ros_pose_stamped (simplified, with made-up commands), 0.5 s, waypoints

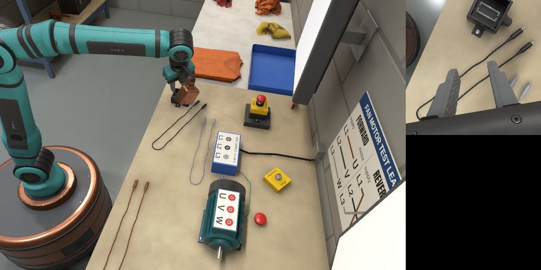R 709 128 166, -5 28 -96, 87 49 10, 36. Camera 744 -739 837, 6 67 -74, 100 -2 6
pose: {position: {x: 0.7091, y: 0.1281, z: 0.1655}, orientation: {x: -0.495, y: -0.857, z: -0.109, w: 0.092}}
gripper: {position: 0.0358}

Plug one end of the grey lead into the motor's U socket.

pose: {position: {x: 0.8134, y: 0.0779, z: 0.0811}, orientation: {x: -0.734, y: -0.646, z: -0.162, w: 0.133}}
gripper: {position: 0.0298}
